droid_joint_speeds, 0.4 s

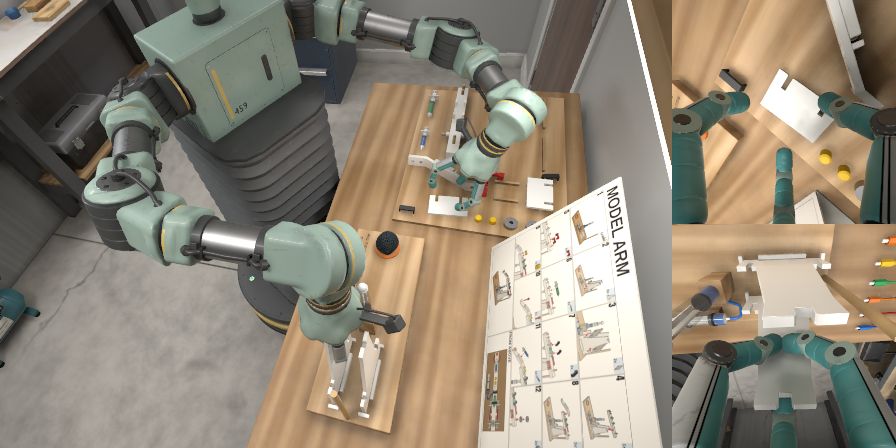R joints 106 27 -108 61 -113 112 -94, 622 -257 179, -2 -9 -100, -2 -100 9, 3, tips 0 -9 145, 7 2 144, -10 6 146. L joints 78 31 -74 70 -128 129 88, 531 186 73, -32 -21 -92, -10 98 -19, 69, tips 0 43 146, 37 -21 146, -37 -21 147. Torso joints 360. Base. Camera 839 -348 799, -49 33 -81, 69 71 -13

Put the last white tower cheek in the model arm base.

[-0.06, -0.02, 0.01, -0.25, 0.11, 0.04, -0.25, 1.00, 0.000, 0.000, 0.000, 0.000, 0.000, 0.000, 0.000, 0.000, 0.000, 0.00, 0.00, 0.00, 0.00, 0.00, 0.00, 0.00, 0.51, 0.000, 0.000, 0.000, 0.000, 0.000, 0.000, 0.000, 0.000, 0.000, 0.000, 0.000, 0.000, 0.000]
